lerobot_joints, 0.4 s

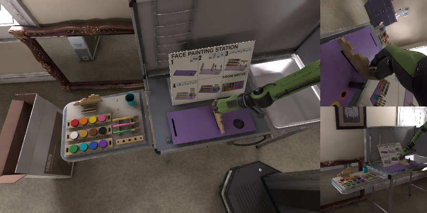R joints -37 57 89 -22 36, 298 -558 880, -1 -45 -89, 100 3 -2, 4, tips 17 37 125, 24 57 125, 7 55 125, -10 43 56. Torso joints 871. Base. Camera 661 -290 1691, -9 -40 -91, -96 27 -2
{"j1.pos": -37.3, "j2.pos": 57.4, "j3.pos": 88.6, "j4.pos": -22.5, "j5.pos": 36.4, "grip.pos": 4, "thumb_x.pos": 16.8, "thumb_y.pos": 37.2, "thumb_z.pos": 124.6, "index_x.pos": 24.0, "index_y.pos": 57.0, "index_z.pos": 124.8, "middle_x.pos": 6.8, "middle_y.pos": 54.6, "middle_z.pos": 124.7, "ring_x.pos": -10.3, "ring_y.pos": 42.9, "ring_z.pos": 55.7, "t1.pos": 871.4, "forward.pos": 0.0, "left.pos": 0.0, "turn_left.pos": 0.0}

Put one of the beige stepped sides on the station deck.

{"j1.pos": -36.7, "j2.pos": 56.4, "j3.pos": 88.2, "j4.pos": -22.2, "j5.pos": 35.2, "grip.pos": 0, "thumb_x.pos": 19.2, "thumb_y.pos": 58.4, "thumb_z.pos": 116.4, "index_x.pos": 21.6, "index_y.pos": 46.2, "index_z.pos": 120.7, "middle_x.pos": 5.8, "middle_y.pos": 45.8, "middle_z.pos": 120.0, "ring_x.pos": -10.2, "ring_y.pos": 42.1, "ring_z.pos": 56.3, "t1.pos": 871.4, "forward.pos": 0.1, "left.pos": 0.0, "turn_left.pos": 0.0}
